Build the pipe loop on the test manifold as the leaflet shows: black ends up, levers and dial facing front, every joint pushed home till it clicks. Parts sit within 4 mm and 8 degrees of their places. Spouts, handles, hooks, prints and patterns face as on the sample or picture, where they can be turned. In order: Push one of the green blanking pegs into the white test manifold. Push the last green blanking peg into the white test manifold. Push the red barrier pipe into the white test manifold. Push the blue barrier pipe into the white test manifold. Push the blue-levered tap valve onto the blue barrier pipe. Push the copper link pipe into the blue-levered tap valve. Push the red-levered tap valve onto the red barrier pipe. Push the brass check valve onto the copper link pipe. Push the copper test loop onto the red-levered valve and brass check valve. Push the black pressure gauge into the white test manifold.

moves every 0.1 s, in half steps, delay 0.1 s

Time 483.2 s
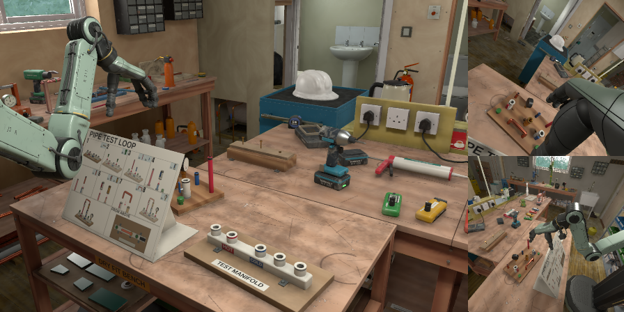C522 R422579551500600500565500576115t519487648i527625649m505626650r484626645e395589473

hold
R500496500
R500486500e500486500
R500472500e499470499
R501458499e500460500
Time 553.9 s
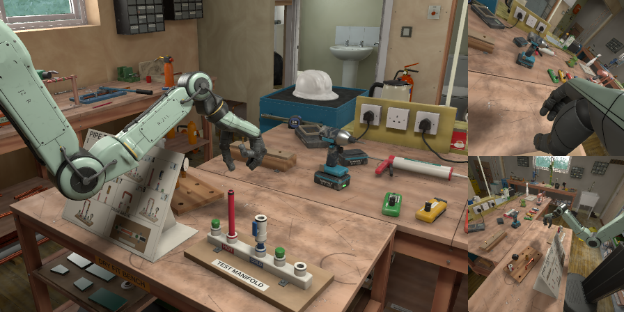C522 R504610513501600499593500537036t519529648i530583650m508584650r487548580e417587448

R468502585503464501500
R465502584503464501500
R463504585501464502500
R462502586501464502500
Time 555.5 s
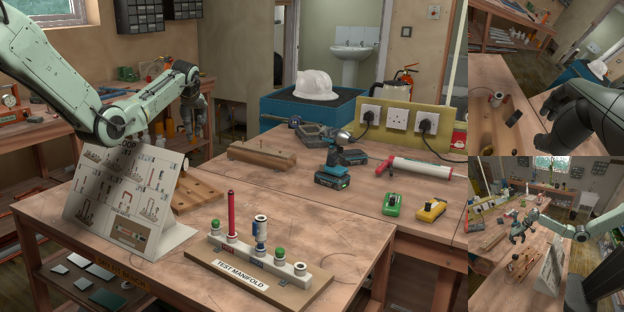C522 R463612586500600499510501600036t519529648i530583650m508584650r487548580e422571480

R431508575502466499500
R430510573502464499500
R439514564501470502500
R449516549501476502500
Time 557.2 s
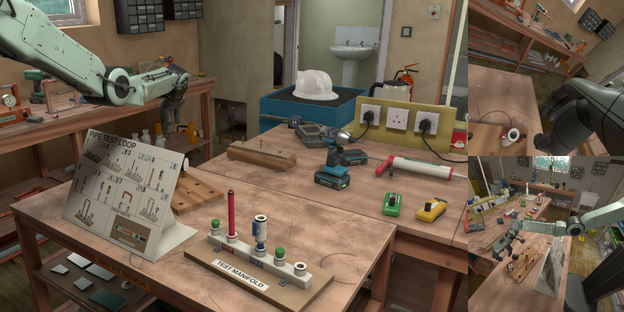C522 R440622609500600500471500596036t519529648i530583650m508584650r487549580e421555502

R501552502e501540502
R500548500e500540500
R500540500e500542500
R500538500e500542500
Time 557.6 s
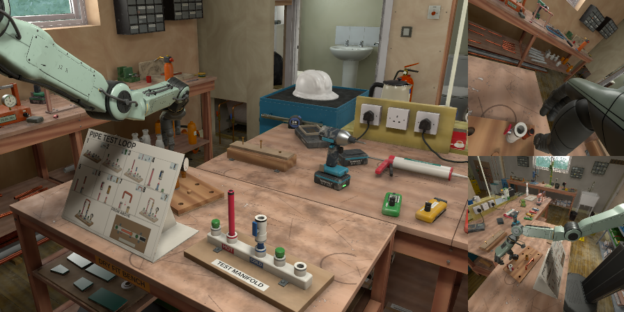C522 R440632609500600500471500596036t519529648i530583650m508584650r487549580e421564502

R500538500e499542498
R500530500e499544498
R500516500e499530498
Re500508500
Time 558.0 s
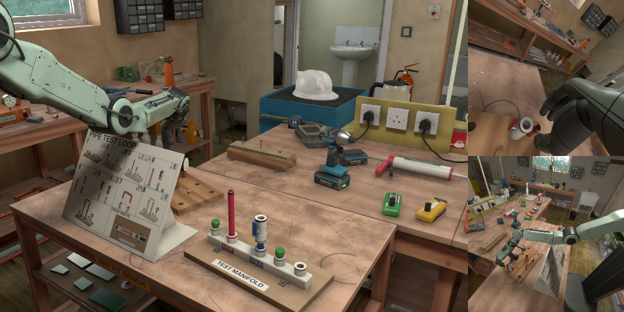C522 R440639609500600500471500596036t519529648i530583650m508584650r487549580e421571502

hold
hold
hold
R500514500t500501500i500499500m500499500
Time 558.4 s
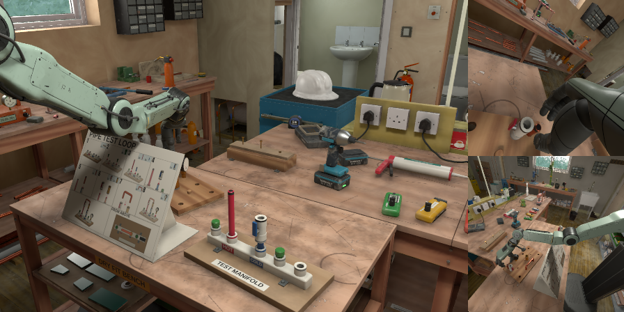C522 R440639609500600500471500596036t519529648i530583650m508584650r487549580e421572502

R498528501t500504500i500496500m500495500
R499534503t500505500i500495500
R501532502i500495500m500495500
R500524500t500503500i500495500m500495500
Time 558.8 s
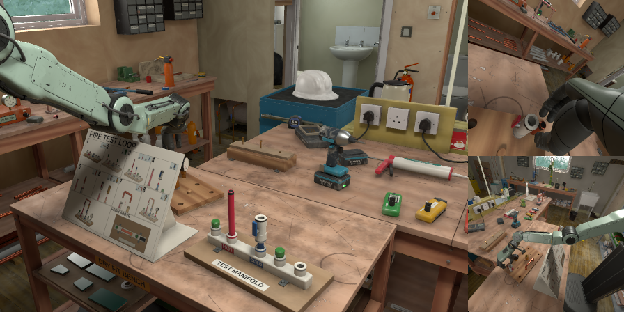C522 R440645609500600500471500596028t519532648i530579650m508579650r487549580e422570503

R499516498t500503500i500495500m500495500
R500508500t500503500i500495500m500495500
Rt500504500i500495500m500495500
Rt500504500i500495500m500495500
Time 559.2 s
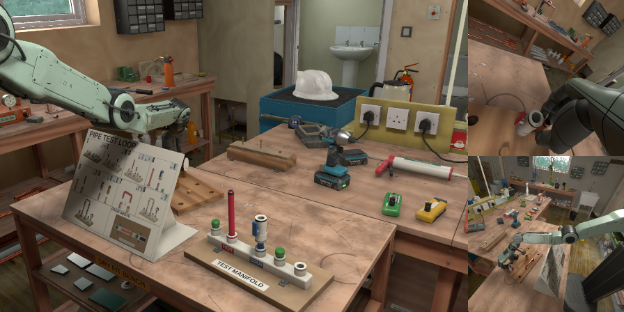C522 R440648609500600500471500596017t519536648i530572650m508573650r487549580e422568505

Rt500504500i500495500m500495500
Rt500504500i500495500m500495500
Rt500504500i500495500m500495500
Rt500499500m500499500
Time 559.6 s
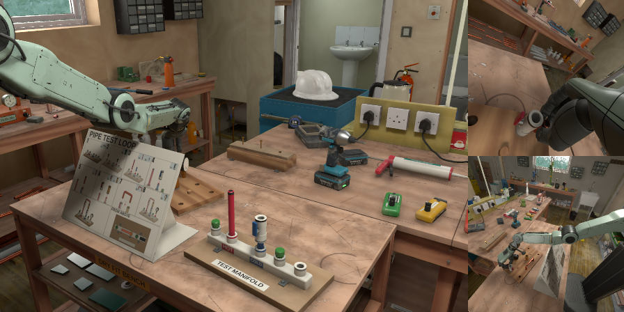C522 R440648609500600500471500596008t520540649i531567650m508567650r487549580e422568505

Rt500506498i500497498m500497498r500500499
Rt501512496i499495498m499495497r500500496
Rt502518494i498494497m499493496
Rt502516495r500500496
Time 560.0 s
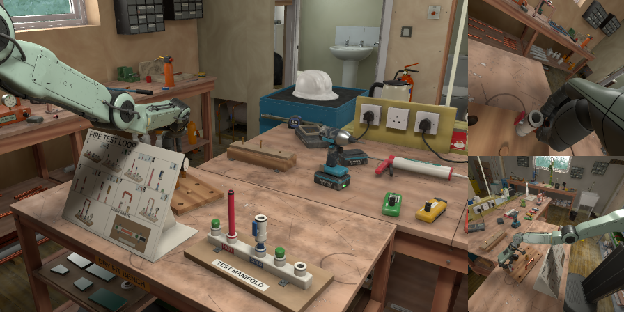C522 R440648609500600500471500596005t520542648i531566650m508567650r487549577e422569505

Ri498492497m500492497r500500497
Rr500500497
R502490499t501514496m500493497r500500497e500490500
R500474500r500501497e500476500
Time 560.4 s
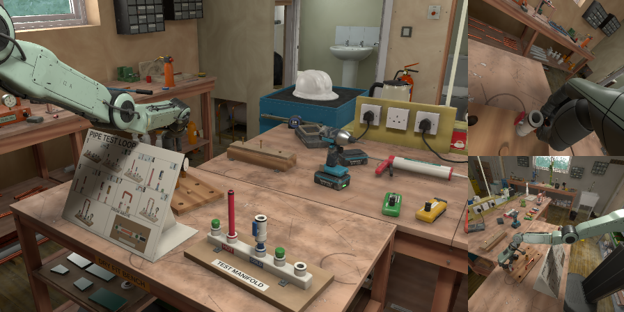C522 R440647609500600500471500596005t520542648i530566650m508566650r487549573e422568504

R500460500e499466498
R499450498r500501497e498466496
R499450498e498464496
R499458498r500501497e500460500
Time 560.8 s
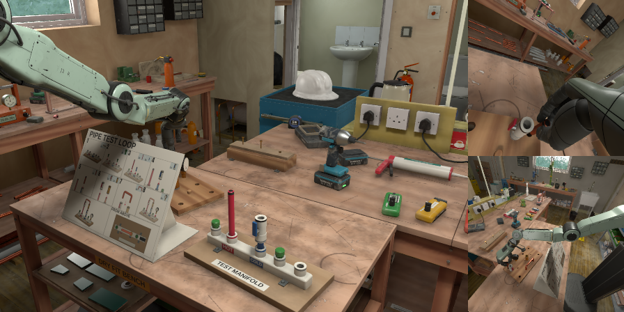C522 R440637609500600501471500596005t520542648i530566650m508566650r487550570e422560504

R500460500e500458500
R500460500e500458500
R500464500r499501499e499456503
R499476498e501454506
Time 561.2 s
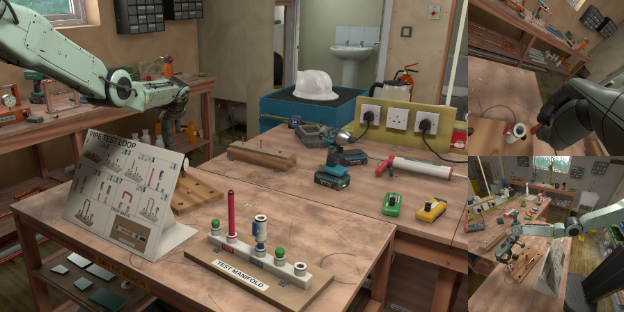C522 R440629609500600500471500596005t520542648i530566650m508566650r487551568e422553504

Re500474504
hold
R501500502
hold
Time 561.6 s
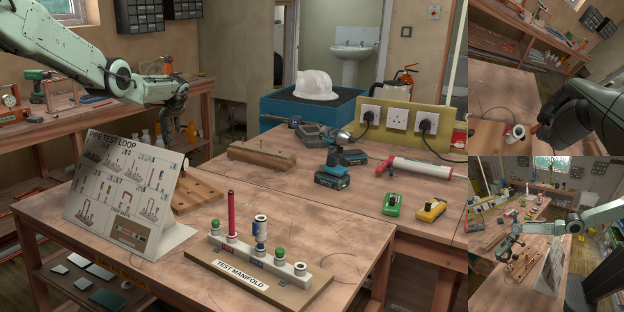C522 R440627609500600500471500596005t520542648i530566650m508566650r486551567e422547504

hold
R504490491500502500500
R509480482500504500500
R515480469500508500500
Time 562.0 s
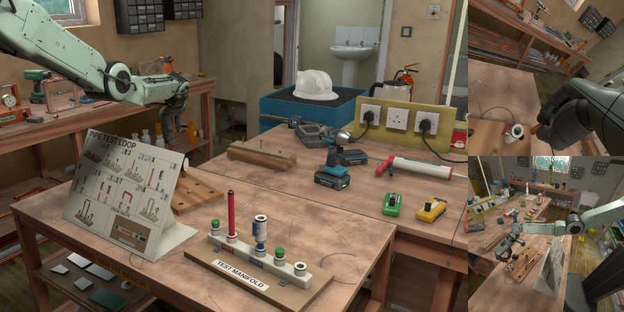C522 R441625607500600500473500596005t520542648i530566650m508566650r486551567e422552501

R520480460500510500500
R524482451498512501500
R529482444498514501500
R531482439500514500500
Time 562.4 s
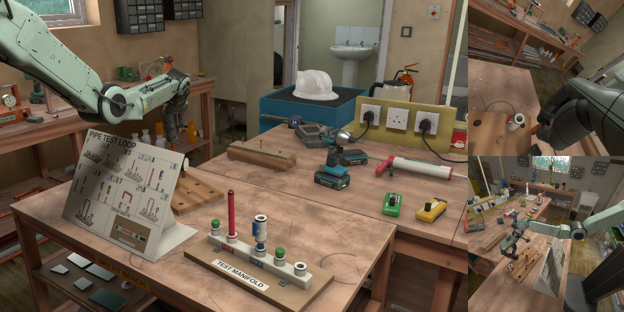C522 R447620597500600500482500598005t520542648i530566650m508566650r486551567e420564490

R537482429500516500500
R542480417498520501500
R546480410498522501500
R547482410497522499500
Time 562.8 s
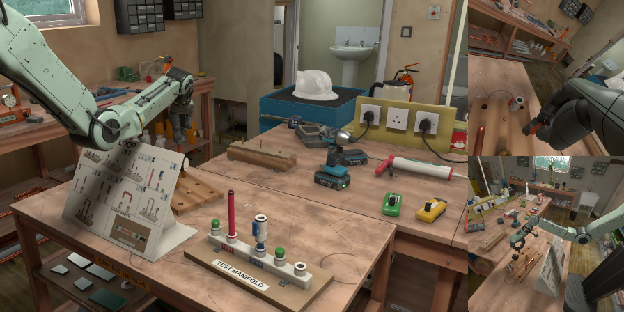C522 R454616582500600501494499600005t520542648i530566650m508566650r486551567e419573479

R546482408497522499500
R548482407498522501500
R549484409498522501500
R549484409498522501500
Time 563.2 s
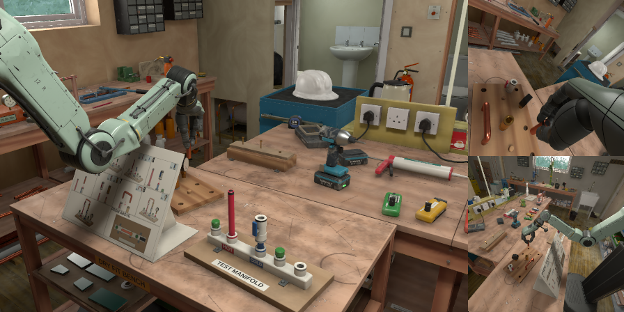C522 R466612559500600501514499599005t520542648i530566650m508566650r486551567e418582462

R547484410498522501500
R547484410497522499500t500514495
R548484407496522500500
R548484407498522501500
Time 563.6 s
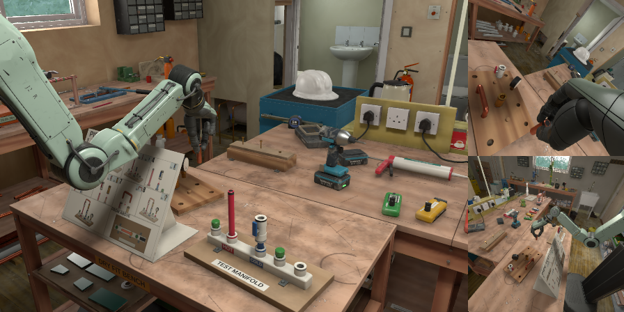C522 R476608538500600501530499595005t520542648i530566650m508566650r486551567e416586452

R549484409498522501500
R549484409498522501500
R549484409497522499500
R547484410497524499500
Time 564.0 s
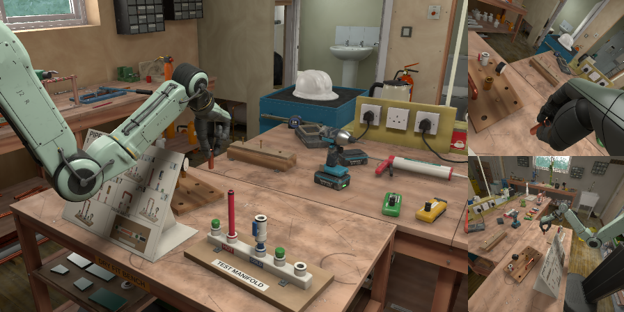C522 R487604518500600501546499589005t520542648i530566650m508566650r486551567e416588444

R547484410498524501500
R548486407498522501500
R549486409497522499500
R551488408497522499500
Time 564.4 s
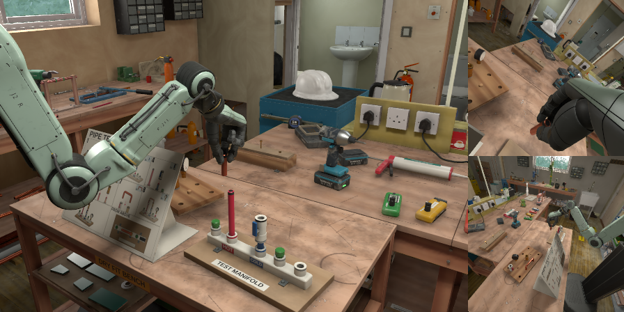C522 R496601500500600501559500580005t520542648i530566650m508566650r486551567e416589440

R549490409498522501500
R548492407500522500500
R548496407499522498500
R549502409497524499500
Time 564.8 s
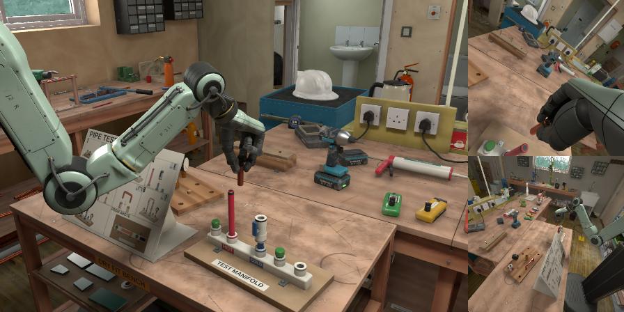C522 R508599477500600501574499568005t520542648i530566650m508566650r486551567e419589433

R545510418497522499500
R537520433498516501500
R523528454498510501500
R511530478499506498500
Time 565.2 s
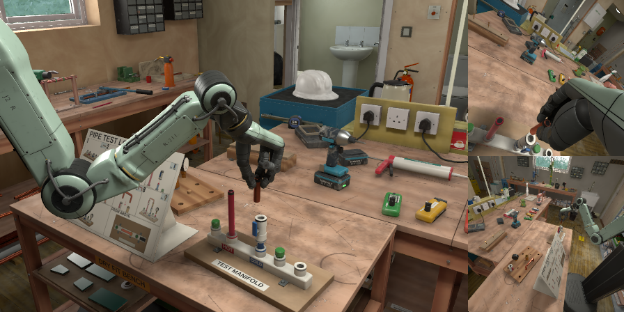C522 R516603461499600500582500558005t520542648i530566650m508566650r486551567e421589430

R502524495
R500510500
R500502500
hold
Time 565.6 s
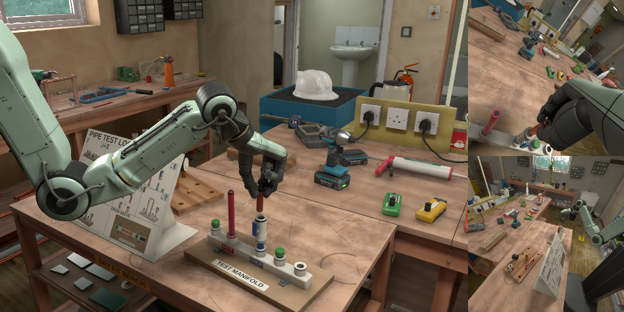C522 R516606461500600500582500557005t520542648i530566650m508566650r486551567e419589429

hold
R501508502498500496500
R502516504497500495500
R499518503
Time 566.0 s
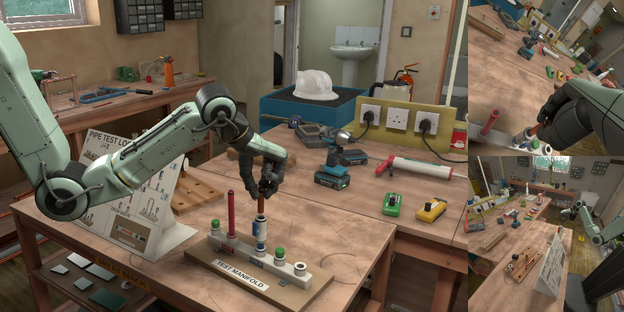C522 R517608461502600499582499557005t520542648i530566650m508566650r486551567e417590429

R500516500
R500514500
R500510500
R500510500
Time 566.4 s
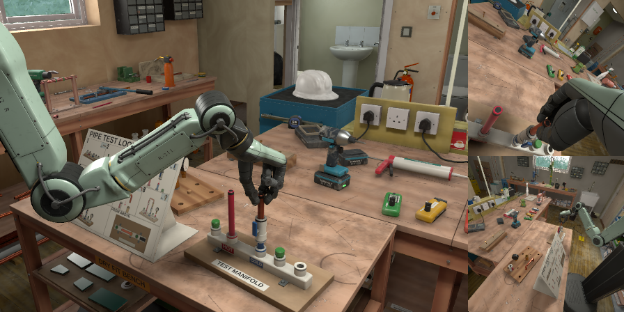C522 R517611461502600499582499557005t520542648i530566650m508566650r486551567e416590429

R500510500
R500506500
hold
hold
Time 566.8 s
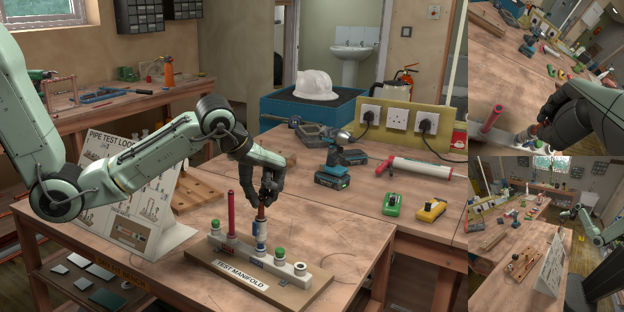C522 R517613461502600499582499557005t520542648i530566650m508566650r486551567e415590429

R500508500t500518494i498490496m499490495
R498518501
R498520501
R497516499t501518494
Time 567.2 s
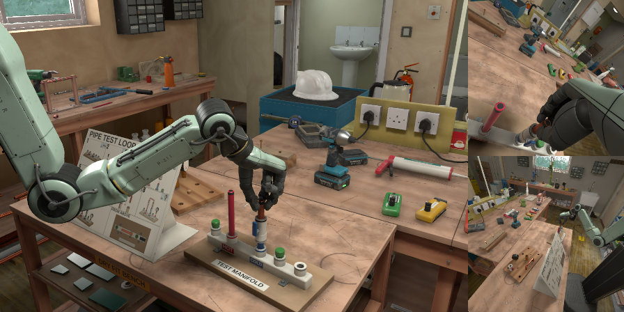C522 R517616461502600499582499557004t519542648i531565650m508566650r486551567e414590429

R499512498
R499516498
R500520500
R500522500
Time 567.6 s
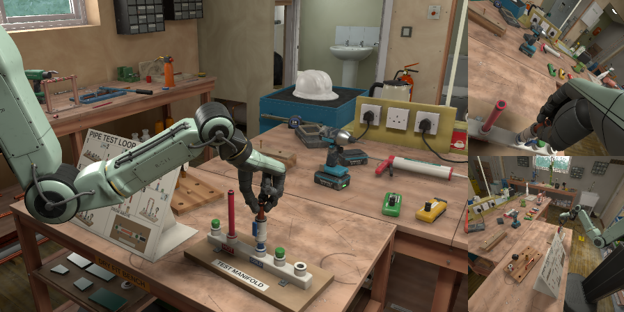C522 R517616461503600499582498557003t519542648i530564649m507566649r486551567e413590429

R498522501
Rt502519494m500491496
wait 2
R499506498
R499496498
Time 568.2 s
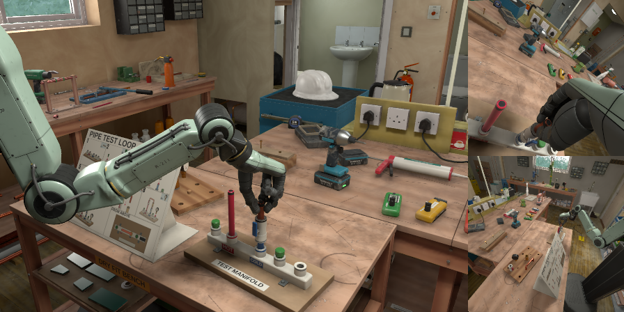C522 R517617461503600499582498557004t519542648i531564649m508566649r486551567e413591429

R500494500
hold
hold
R498502501t501510497i499495498m500495498
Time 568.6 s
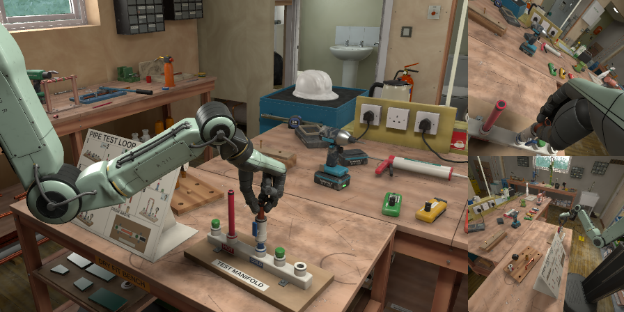C522 R517616461502600499582499557004t520542648i531565649m508566649r486551567e414591429

R498508501t500499500i500499500m500499500
R497506499i500501500m500501500
R497502499
R500500500t500499500i500501500m500501500
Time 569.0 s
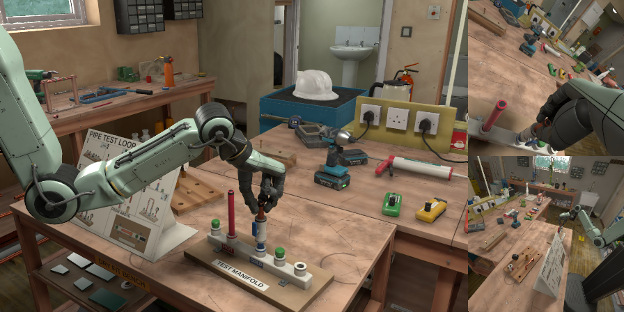C522 R516616461503600499582498557007t520541648i531566650m508567650r486551567e413591429

R500498500i500501500m500501500
Rt500495500i500505500m500505500r500500501
Rt500491500i500513500m500512500r500498505
Rt500490500i500517499m500516499r501497508
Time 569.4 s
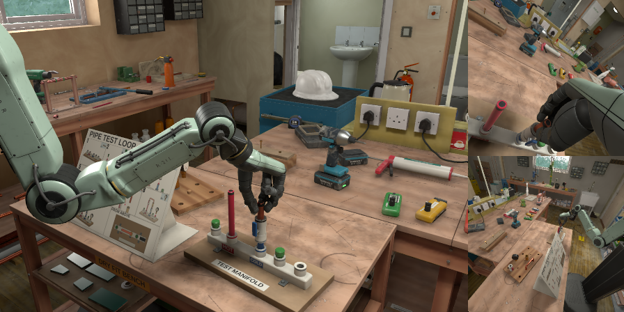C522 R516616461502600499582499557010t520539648i531568650m508569650r486551568e414591429

Rt500494500i499511500m500510500r501497508
Rt500498500i499504500m500503500r501499507
R500496500t500499501i500500501m500500501
R500486500t500496500i500503500m500503500
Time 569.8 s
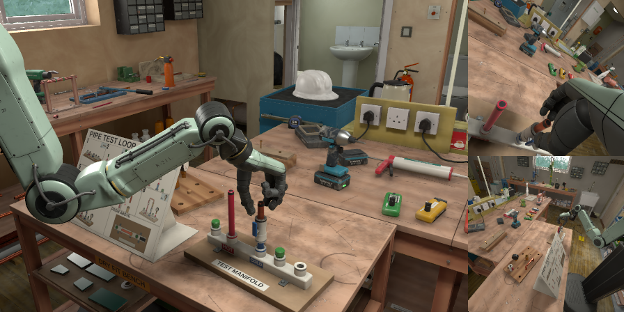C522 R516616461502600499582499557034t519530648i530583649m508583650r487548577e414590429

R498472501t500492500i500507500m500507500r500500501
R495456507t500490500i500510500m500510500
R489448517t500492500i500508500m500508500
R474458545t500495500i500505500
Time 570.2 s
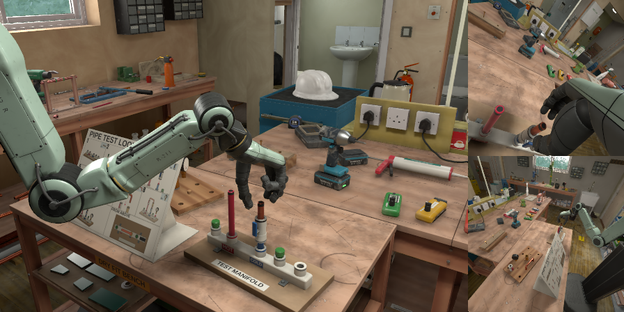C522 R516610461503600499582498557047t519523649i531589650m508589650r487548579e415590429

R459472572
R450488585
R449500588
R448508586
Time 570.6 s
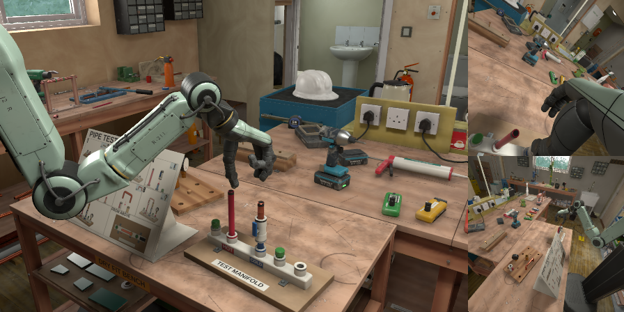C522 R508603475503600499582499557056t519519649i531594650m508594650r487548579e414590433

R450510585
R450512585
R448514586
R450516585
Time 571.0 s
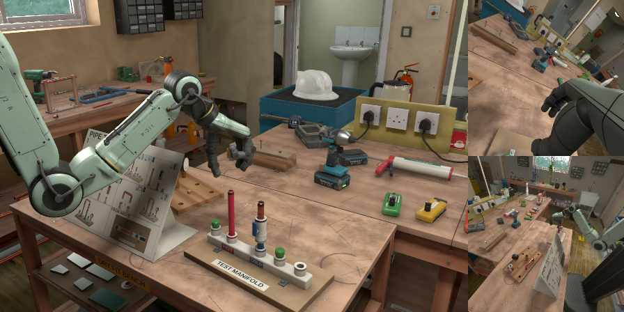C522 R495606497503600498583499556056t519518649i531594650m508594650r487548579e408591438

R450516585
R449516583501500502500
R451518582
R450518585
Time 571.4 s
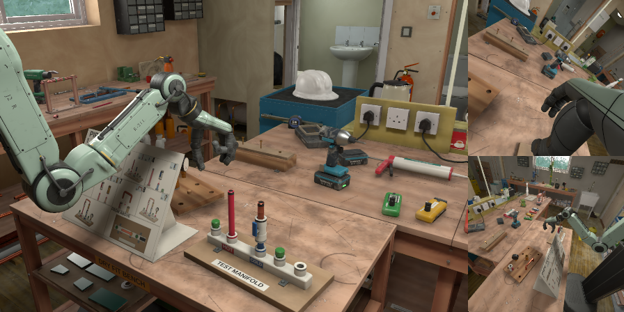C522 R485609514502600498583499556056t519518649i531594650m508594650r487548579e406591441

R450516585503498501500
R450516585
R450518585
R452518584
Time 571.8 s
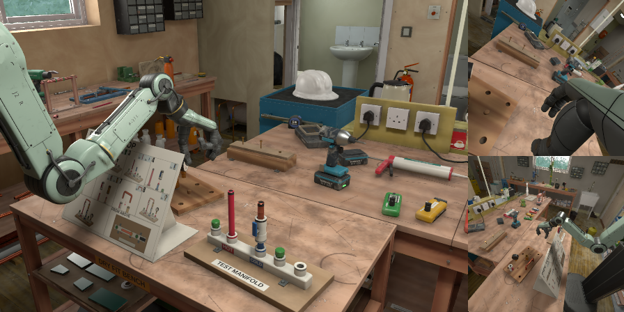C522 R474613533502600499582499557056t519518649i531594650m508594650r487548579e405590448

R451518582
R450516585
R450516585501500502500
R449518583
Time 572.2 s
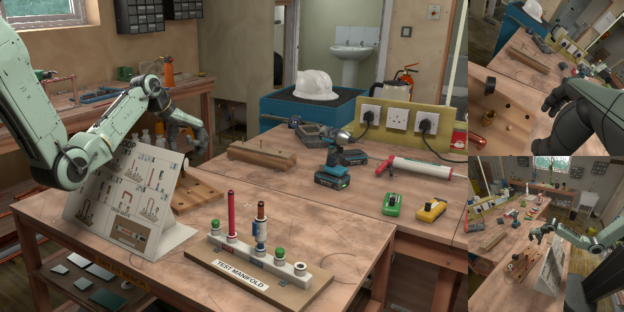C522 R463617552502600499582499557056t519518649i531594650m508594650r487548579e405587458

R449520583503500501500
R452518584
R452518584
R451520582
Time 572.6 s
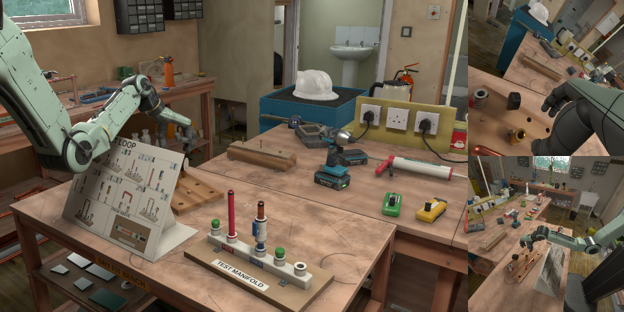C522 R450622573501600499582500557056t519518649i531594650m508594650r487548579e403580474

R451522582
R453524582
R455524578
R461526568
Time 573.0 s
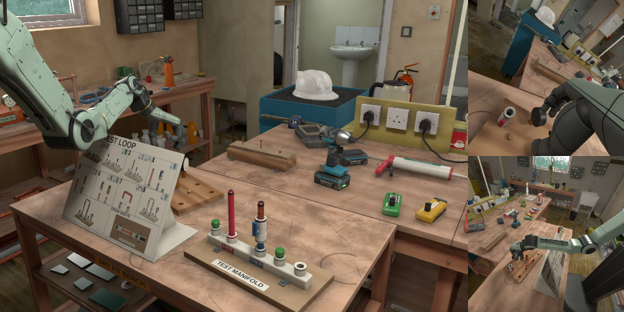C522 R439627592501600499582500557056t519518649i531594650m508594650r487548579e400571489

R468526555
R480526535501500502500
R491524516
R499516503503500501500
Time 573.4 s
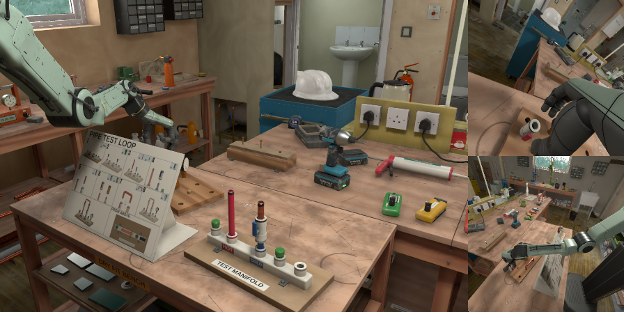C522 R433632602501600499582500557056t519518649i531594650m508594650r487548579e399564497

R502506499
hold
hold
R502514499t500503500i500499500m500499500
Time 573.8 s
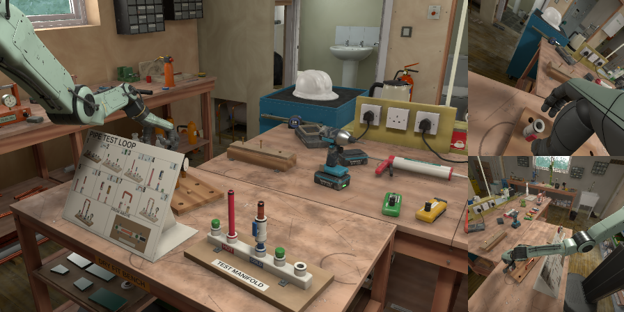C522 R433634603500600500582500557056t519518649i531594650m508594650r487548579e399563498

R502528499500502500500t500507500i500495500m500495500
R502532499t500506500
R501532502t500505500i500495500m500495500
R500526500t500504500i500496500m500495500
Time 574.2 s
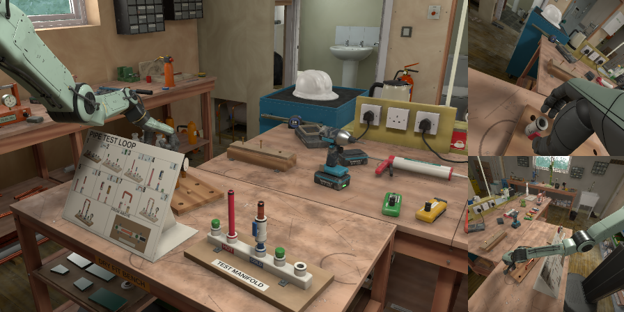C522 R433640602500600500583500556046t519524649i531589650m508589650r487548579e399561500

R500516500i500496500m500495500
R500506500t500504500i500496500m500495500
Rt500504500i500496500m500495500
Rt500504500i500496500m500495500
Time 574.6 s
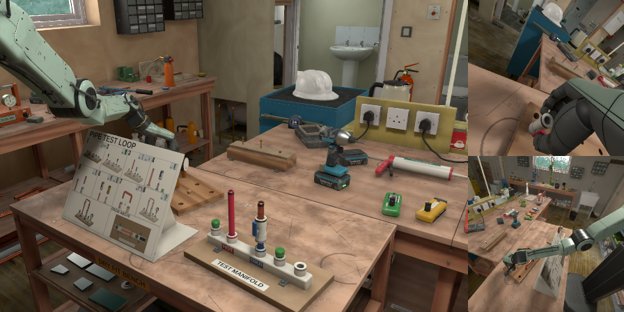C522 R433643603500600500583500556037t519528649i531585650m508583650r487548579e400560501

R500500500t500499500i500496500m500499500
Rt500506499i500498500m500498499
Rt501517496i499494499m500494498r500501497
Rt502527492i499490497m500489496r500500496
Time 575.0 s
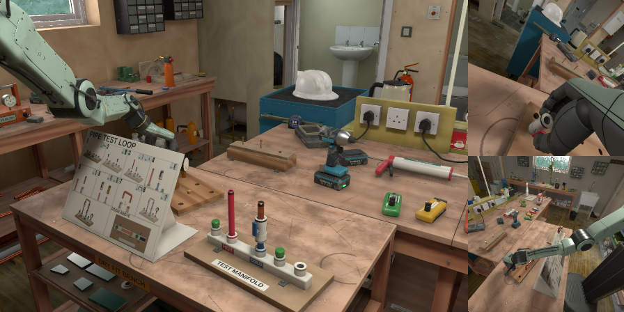C522 R433643603500600500583500556035t519528649i531582650m508581650r487548579e399560501

Rt502520495i499491498m500491497
Rt502520495i499489497m500490497r500500497
Rt502519495r500500497
R500498500r500500497
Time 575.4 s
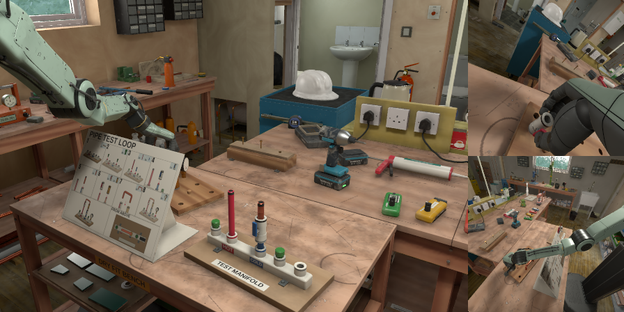C522 R433644603500600500583500556031t519532648i531582650m508581650r487549575e399560501

R500486500r500500497
R502472499r500501497
R506460490
R512452476r500501497
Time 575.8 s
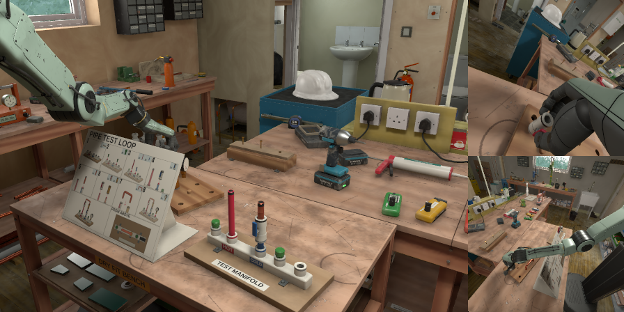C522 R433639602500600500583500556031t519532648i532582650m508581650r487549571e399561499

R518454461500498500500t503522494i498488497m500488496
R525462448500496500500t503525492i498487496m500487495r499501498
R530468441500496500500t504528491i497485496m499486495r499502499
R536466431498496501500
